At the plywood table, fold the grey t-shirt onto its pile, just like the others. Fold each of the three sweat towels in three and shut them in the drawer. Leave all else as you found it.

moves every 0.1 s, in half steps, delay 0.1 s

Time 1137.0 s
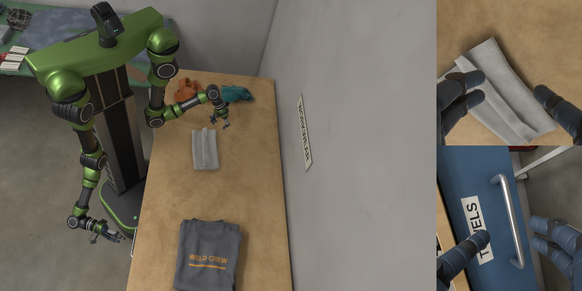C555 R409917390582552475450585515040t500471645i512528646m488528646e376841463 L533865547500600500581500442050t500534645i512467646m488467647e442839534

R512504519499500496500 L501508514
R506502511 L499504508500498500500
hold
R500500503500500500500
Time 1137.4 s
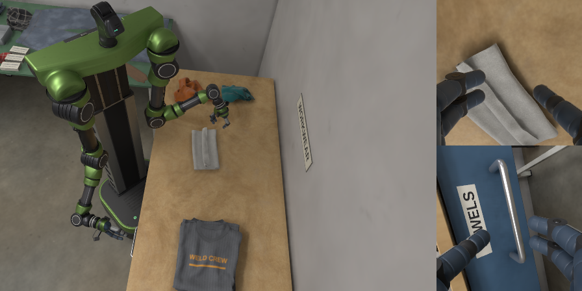C555 R412918394583550475452587514040t500471645i512528646m488528646e377841464 L534867550500600499582500443050t500534645i512467646m488467647e442839534

hold
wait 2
R503502498t500505500i500496500m500495500
R508506497
R515512493
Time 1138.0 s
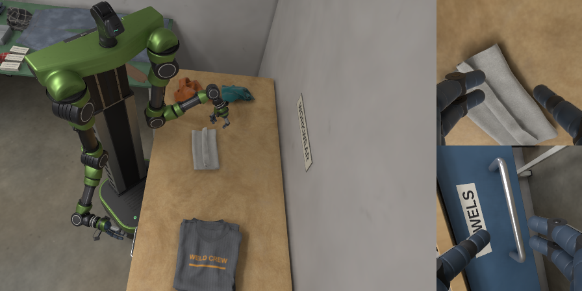C555 R412918394583550475452587515038t500472645i512527646m488528646e377841464 L533867550500600499583500444050t500534645i512467646m488467647e442839533

R522516493t500505499i500497500m500497500
R527520492t500501500i500499500m500499500
R527520492
R525520490
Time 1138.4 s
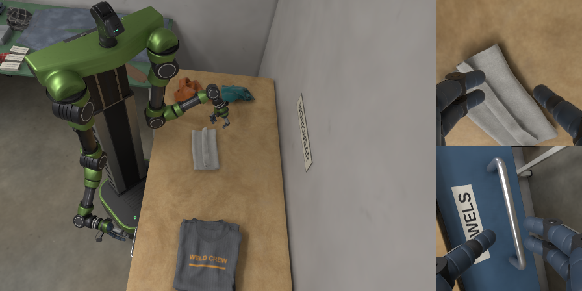C555 R415921393583550475452587515028t500478645i512523646m488523646e376841461 L533867550500600499583500444050t500534645i512467646m488467647e442839533

R527518492t500499500
R528518491
R528518491
R528518491
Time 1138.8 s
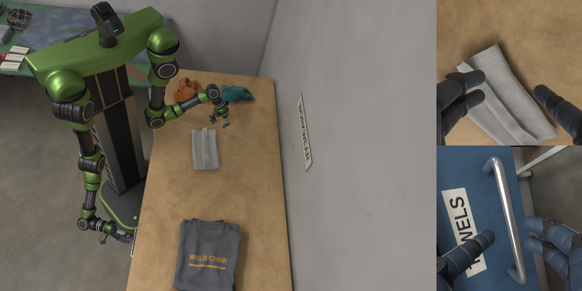C555 R420924392583550475452587514030t500476645i512523646m488523646e375841456 L533867550500600499583500444050t500534645i512467646m488467647e442839533

R528516491
R525512493
R521510494
hold
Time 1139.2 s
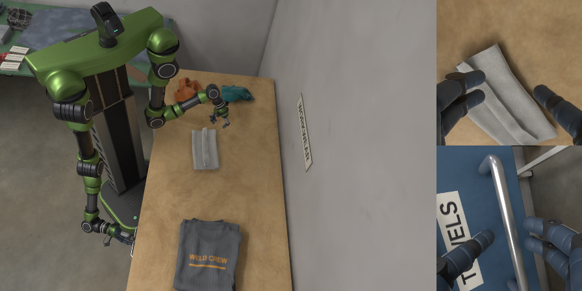C555 R425927390583550475452587514030t500476645i512523646m488523646e375840450 L533867550500600499583500444050t500534645i512467646m488467647e442839533

hold
R501500502
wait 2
Rt500504500i500496500m500496500
hold
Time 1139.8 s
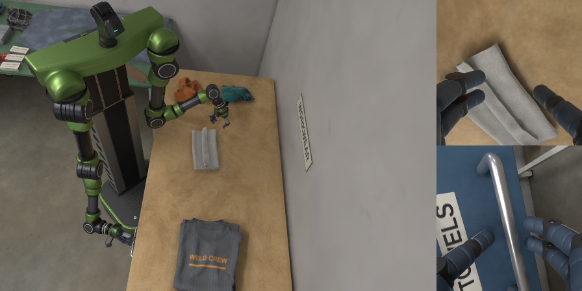C555 R426928389583550475452587515030t500476645i512523646m488523646e375839448 L533867550500600499583500444050t500534645i512467646m488467647e442839533

Rt500504500m500496500
Rt500504500i500496500m500496500
Rt500504500i500496500m500496500
Rt500504500m500496500
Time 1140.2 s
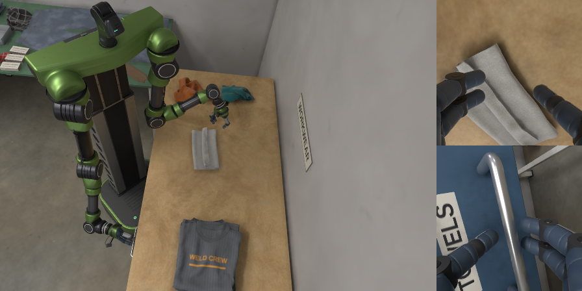C555 R426928389583550475452587515021t500481645i512519646m488519646e375839448 L533867550500600499583500444050t500534645i512467646m488467647e442839533

Rt500504500i500496500m500496500
Rt500504500i500496500m500496500
Rt500504500i500496500m500496500
Rt500504500i500496500m500496500
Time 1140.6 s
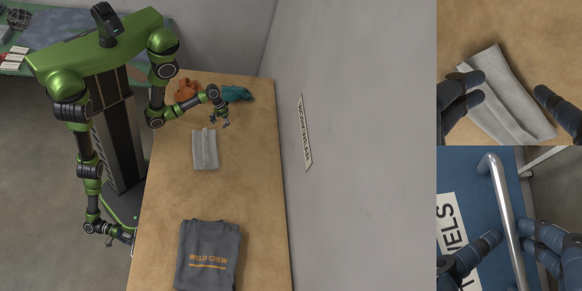C555 R426928389583550475452587515011t500486645i512514646m488514646e375839448 L533867550500600499583500444050t500534645i512467646m488467647e442839533

Rt500504500i500496500m500496500
Rt500504500i500501500m500495500
Rt500505500m500498500
Rt500501500i500498500
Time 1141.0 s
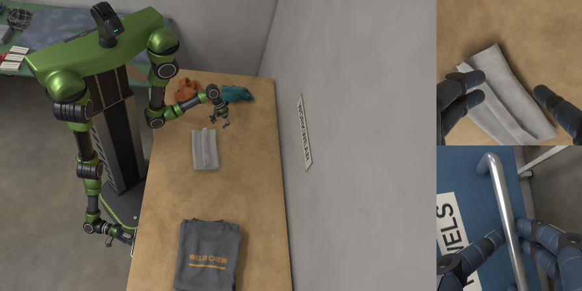C555 R426928390583550475452587515004t500490646i512513647m488510647e375839448 L533867550500600499583500444050t500534645i512467646m488467647e442839533

Rt500509495i500490497m500491496
Rt500519489i500482493m500483492
Rt500525484i500478489m500478488
Rt500522486m500481490
Rt500517489i500483491m500484491
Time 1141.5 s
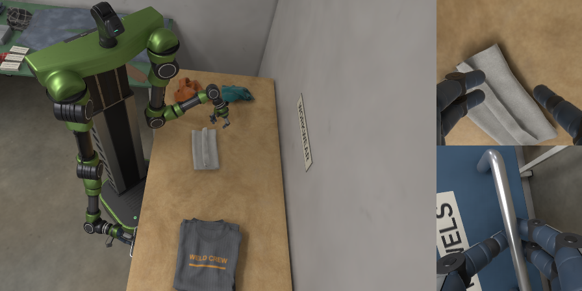C555 R427928390583550475452587515000t500500641i512507645m488504644e375839447 L534867550500600499583500444050t500534645i512467646m488467647e442839533

Rt500514491m500485492
hold
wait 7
R493496500
R487496500
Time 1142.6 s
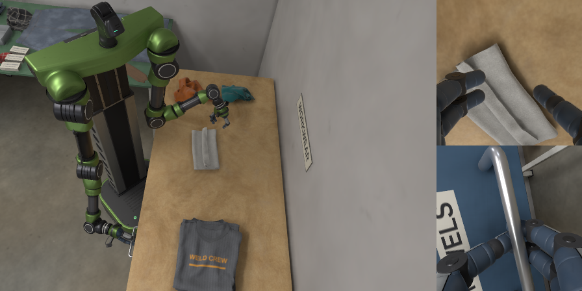C555 R426928390583550475452587515000t500502640i512506644m488503644e375839447 L534867550500600499583500444050t500534645i512467646m488467647e442839533

R476496501
R466496501500502503500i500483492
R454496503501502504500
R447496503
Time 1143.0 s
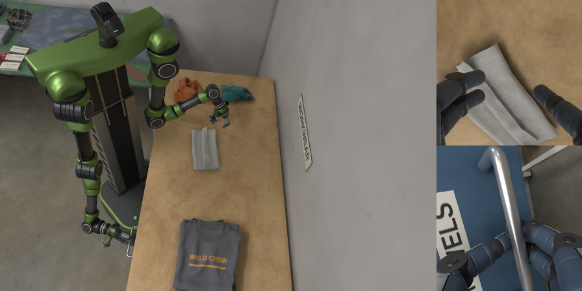C555 R423928390583550475452586515000t500502640i512506644m488503644e374839447 L534867550500600499583500444050t500534645i512467646m488467647e442839533

R442496504502502503500
R440496504501502504500i500483491
R440496504
R440496504501500504500
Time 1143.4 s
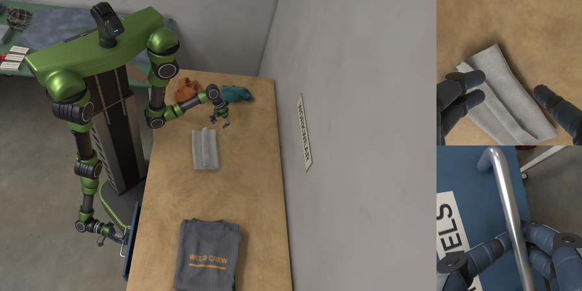C555 R414928390581552474451585516000t500502640i512506645m488503644e373840450 L533867550500600499583500444050t500534645i512467646m488467647e442839533

R440496504501500504500
R440496504502500506500t500514491
R440496504502502506500
R440496504m500485493
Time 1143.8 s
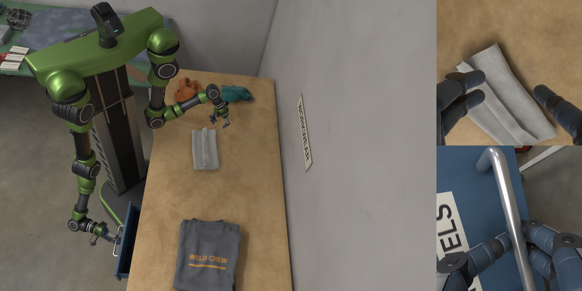C555 R405928390580554474449584517000t500502640i512506645m488503644e370840449 L533867550500600499583500444050t500534645i512467646m488467647e442839533

R440496504501502504500
R440496504501502504500
R440496504502502506500m500484492
R440496504
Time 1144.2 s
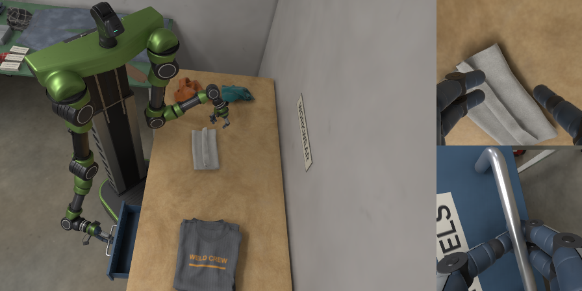C555 R396928390579556474447583518000t500502640i512506645m488504644e368839449 L533867550500600499583500444050t500534645i512467646m488467647e442839533

R440496504502500506500t500514491
R440496504
R438496505501502504500
R438494505501502504500
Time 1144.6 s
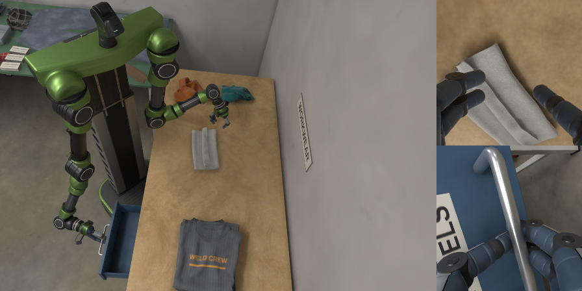C555 R387928391578558474446582519000t500502640i512506645m488504644e364838447 L533867550500600499583500444050t500534645i512467646m488467647e442839533

R438494505502502506500
R441494505
R445494504
R450494503501502504500
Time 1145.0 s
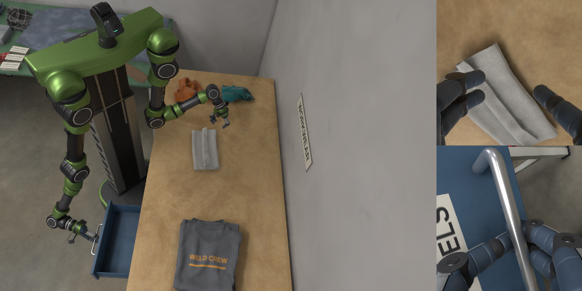C555 R378928391576559474444581520000t500502640i512506645m488504644e359837445 L533867550500600500583500444050t500534645i512467646m488467647e442839533

R460496503
R470496503
hold
hold
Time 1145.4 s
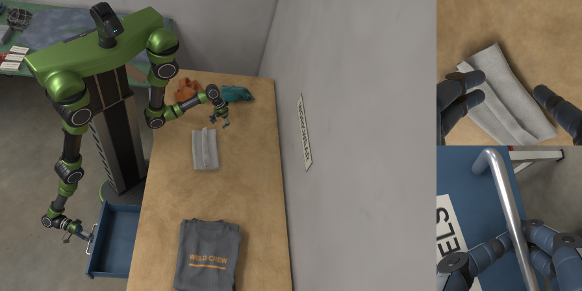C555 R372928391575560473444580521000t500503639i512506645m488504644e354836442 L533867550500600500583500444050t500534645i512467646m488467647e442839533

R494496502501500502500
hold
hold
R487494503501500504500 L500502503500500500500
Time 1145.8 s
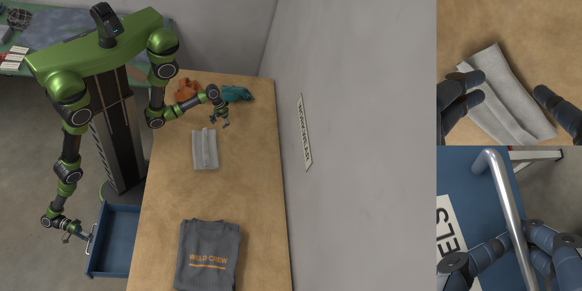C555 R372928391575560474444580521000t500503639i512506645m488504644e353835441 L533867550500600500583500444050t500534645i512467646m488467647e442839533

R477494503502502506500
R468494504t500514491i500482490
R465494504502504506500 L501500504
R465494504502504506500
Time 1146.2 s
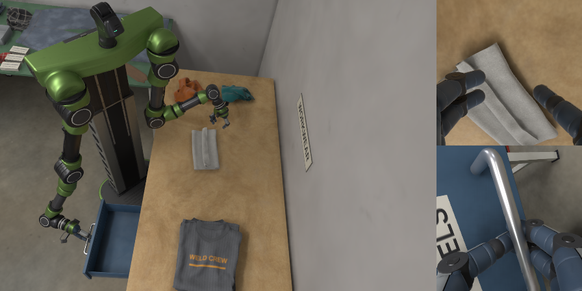C555 R369928391574562474442578522000t500503639i512506645m488504644e353835442 L533867550500600500583500444050t500534645i512467646m488467647e442839533

R465494504503504508500
R475494504
hold
hold
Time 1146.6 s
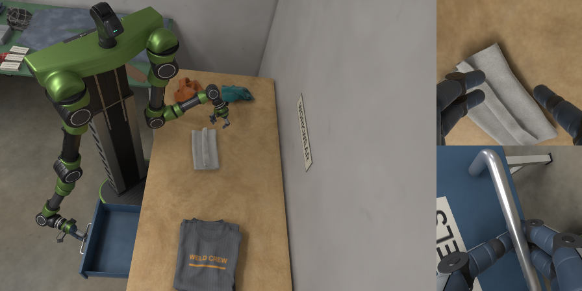C555 R365928391572564474441577524000t500503639i512506645m488505645e352835443 L533867550500600500583500444050t500534645i512467646m488467647e442839533

hold
R485494504
R478494504501502504500
R472494504502504506500
R471494505503504508500
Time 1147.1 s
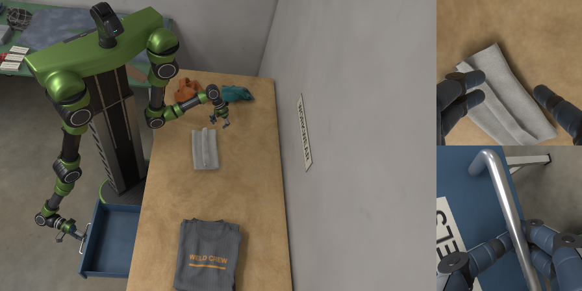C555 R363928391572565474440576525000t500503639i512506645m488505645e351835443 L533867550500600500583500444050t500534645i512467646m488467647e442839534

R471494505503504508500
R471492505503504508500m500482491
hold
R485492504i500483491
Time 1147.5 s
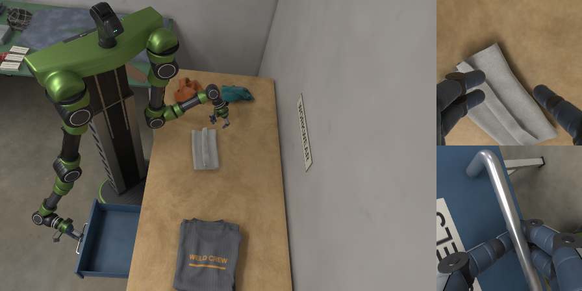C555 R359928392569567473438574527000t500503639i512506645m488505645e351835444 L533867550500600500583500444050t500534645i512467646m488467647e442839534

hold
hold
hold
R488492504501502504500i500482491
R478492504502502506500
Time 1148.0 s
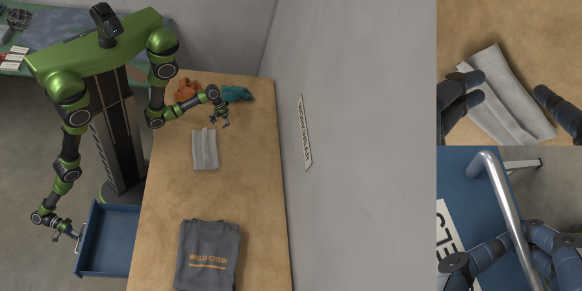C555 R358928392568568473438573527000t500503639i512506645m488505645e351835444 L533867550500600500583500444050t500534645i512467646m488467647e442839534

R471492505503504508500
R468492504
R469492506503504508500
R471492505503504508500
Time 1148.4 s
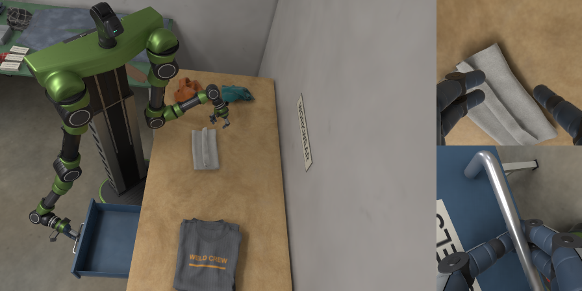C555 R355928392567570473436572528000t500503640i512506645m488505645e351835445 L533867550500600500583500444050t500534645i512467646m488467647e442839534

R478492504
hold
hold
hold
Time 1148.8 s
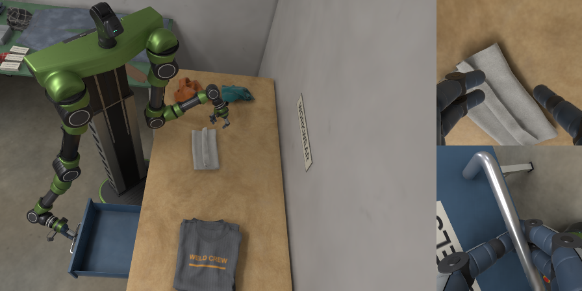C555 R352928392565571473435570530000t500503639i512505645m488505645e350835445 L533867550500600500583500444050t500534645i512467646m488467647e442839534

R498492504t500510493i500487493m500486493
R501492504t500504498i500495498m500495498
R502492503t500499500i500501500m500501500
Rt500498500i500502500m500501500
R501494504t500496500i500502499m500501499
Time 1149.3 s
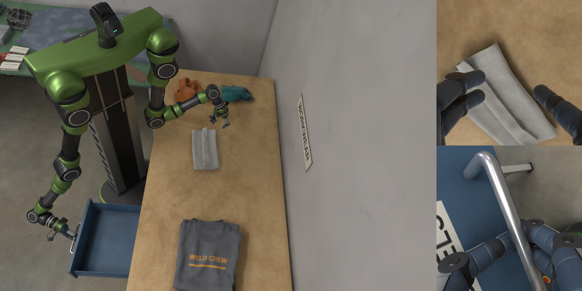C555 R352928392565572473435570530000t500503640i512508646m488508646e351835445 L533867550500600500583500444050t500534645i512467646m488467647e442839534

Rt500495501i500502499m500501499
Rt500483504i500511499m500510500
Rt500478505i500516499m500516500
R498496504t500480504i500517499m500517500
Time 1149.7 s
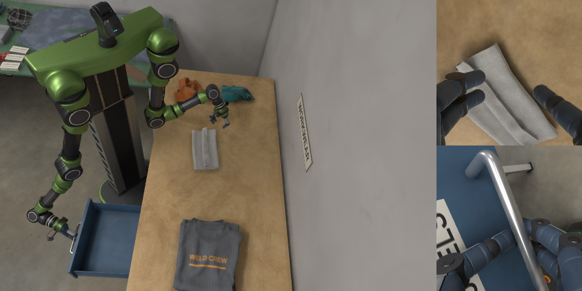C555 R352927392564572473435570530001t500496641i512514646m488514646e352836446 L533867550500600500583500444050t500534645i512467646m488467647e442839533

R494492505t500487502i500508500m500508500
R488484507t500491502i500501501m500501501
R483476511t500492502m500497501
R477470513t500494501
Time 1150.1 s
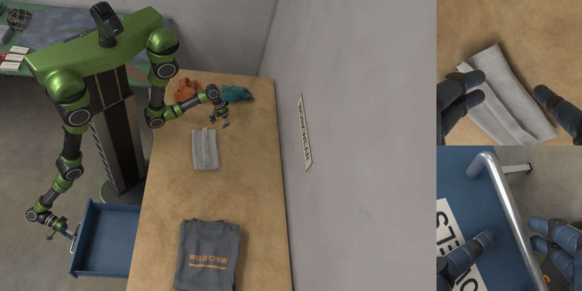C555 R351926392564572473435569531033t500477645i512527646m488527646e353836447 L533867550500600500583500444050t500534645i512467646m488467647e442839533

R473466514t500497500
R479474511t500501500i500499500m500496499
R488484507m500494498
Rm500495498
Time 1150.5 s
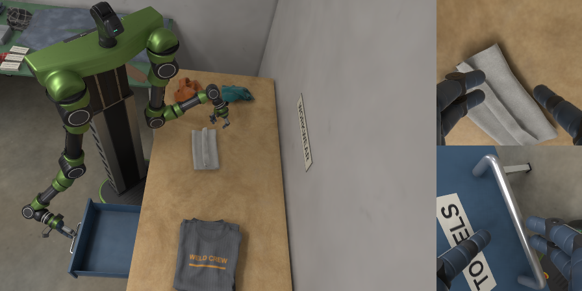C555 R347922394564572473435569531038t500472646i512526647m488528648e355837450 L533867550500600500583500444050t500534645i512467646m488467647e442839534

Rm500499500
R500498500
hold
R500496500t500495500i500505500m500505500 Lt500498500i500501500m500502500
R497494500501500502500 Lt500492499i500506499m500507499
R495488496501500504500 Lt500497500i500502500m500502500
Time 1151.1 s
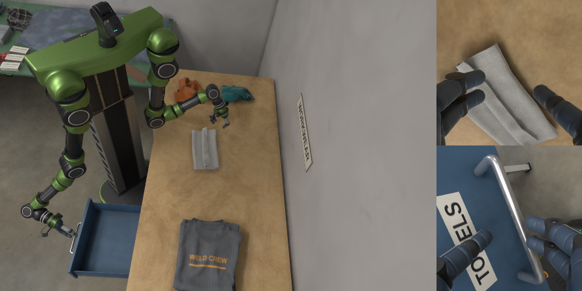C555 R347921394564572473435569531036t500473646i512526647m488526647e355837450 L533867550500600500583500444050t500534645i512467646m488467647e442839533

R491480492502500506500 Lt500490498i500508499m500508499
R487470487503498510500 Lt500502501i500500501m500499501
R487460483504498512500 L498500501
R485448477505498516500 Lt500505501i500497501
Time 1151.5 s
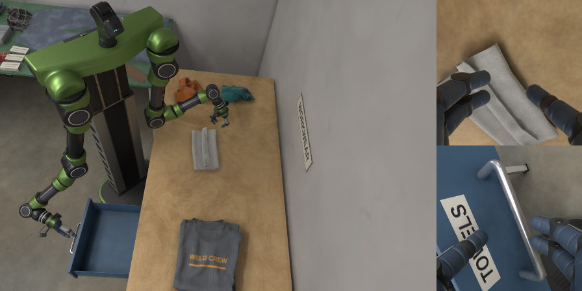C555 R345919393562574474432567531044t500469646i512530647m488530647e357838451 L533867550500600500583500444036t500526644i512473646m488473646e442839533

R486440473506498521500 L498500501501498502500m500498500
R487432467508496524500
R491426462510496525500
R499420450511494527500
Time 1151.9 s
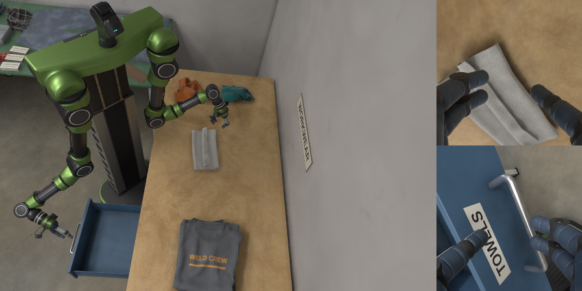C555 R343910389553582478425558532044t500469646i512530647m488530647e363839454 L533867550500600500583500444044t500531645i512470647m488470647e442839534

R511416439512492529500 L498500501
R527414426515492529500 L498500501501498502500
R542412417516490531500
R559416416518490529500 L498500501
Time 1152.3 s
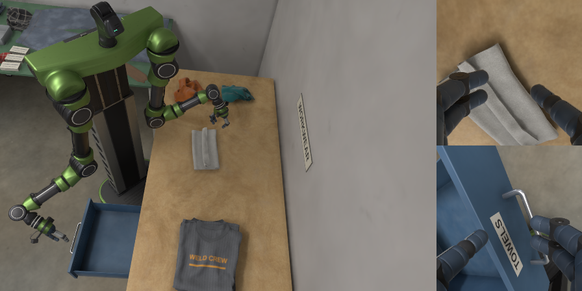C555 R343897380540591486416543533044t500469646i512530647m488530647e366840453 L533867550499600500583501445044t500531645i512470647m488470647e442839534

R572420419515490526500
R580428436513492523500
R581438455506492518500 L498502501501498502500
R584446475504492515500
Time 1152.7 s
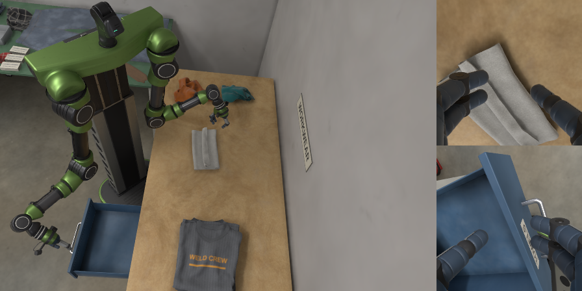C555 R353885367525597497408525531044t500469646i512530647m488530647e367839448 L533867550499600501584502445044t500531645i512470647m488470647e442839534

R590454492500492510500
R596458500499492508500 L497500502
R603460506498492507500 L497500502498498501500
R610462511498492507500 L497500502500498503500
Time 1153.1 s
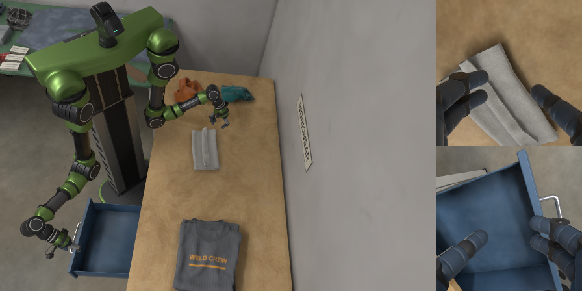C555 R368877364518598499405517527044t500469646i512530647m488530647e371840449 L533868550498600502584503446044t500531645i512470647m488470647e442839534

R617464514499492506500
R621466516499492506500
R624470520498490504500
R624472523498492504500 L498500501501498502500
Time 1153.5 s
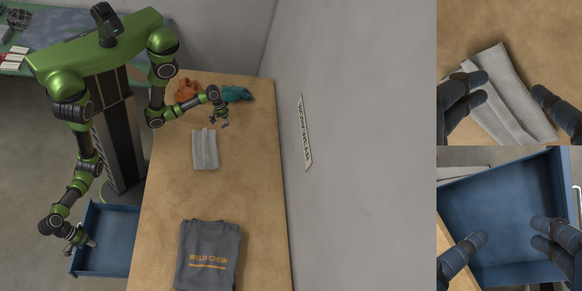C555 R386871366513599500404513523044t500469646i512530647m488530647e375840452 L532868550497600501585504447044t500531645i512470647m488470647e442839534

R625474525500492503500
R624478526500492503500 L497500502
R622482527500490503500
R616486529500490503500 L497500502500498500500
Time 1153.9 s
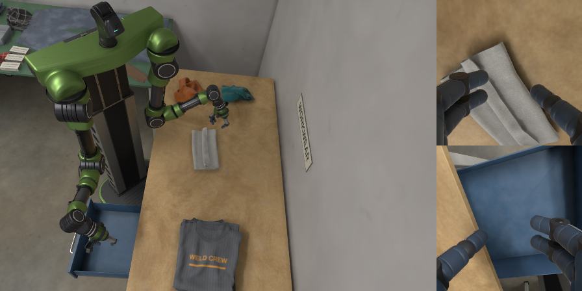C555 R406867369510599500402510518044t500469646i512530647m488530647e377840454 L532868550496600502585504447044t500531645i512470647m488470647e442839534

R612488530498490501500
R606490532498490501500 L498500501501498502500
R602492538498490501500
R599494543500488503500 L497500502
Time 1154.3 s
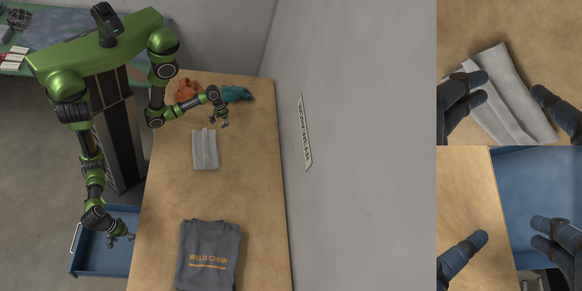C555 R425865374508600500401508513044t500469646i512530647m488530647e379840454 L532868550496600502585505448044t500531645i512470647m488470647e442839534

R599496550500488503500 L497500502500498500500
R598496556500488503500
R599496563500488503500 L496500501501498502500
R596496570498486501500
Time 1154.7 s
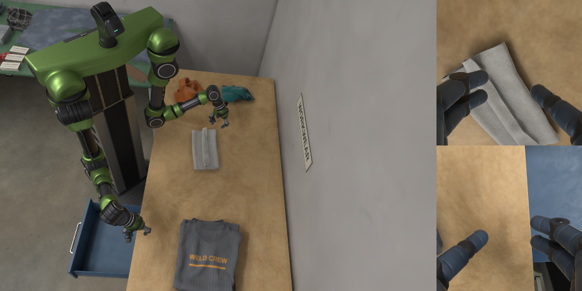C555 R441865381506600500400506506044t500469646i512530647m488530647e382840454 L532868550495600503586505449044t500531645i512470647m488470647e441839534

R595496574498486501500
R594496579498486501500 L498500501501498502500
R592496583500486503500
R590498587500486503500
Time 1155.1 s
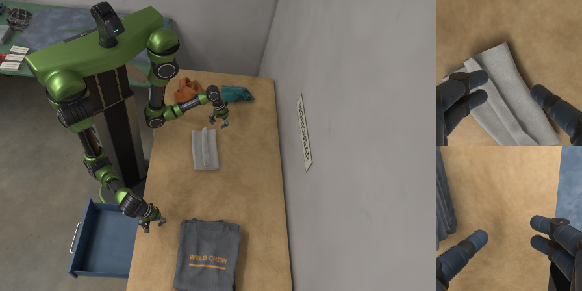C555 R457864393504600499400504499044t500469646i512530647m488530647e384840454 L532868550494600503586507449044t500531645i512470647m488470647e441839534

R588498588501486502500
R588496591501486502500 L496498501500498500500
R585496594501486502500
R582498593501484502500 L496500501501498502500
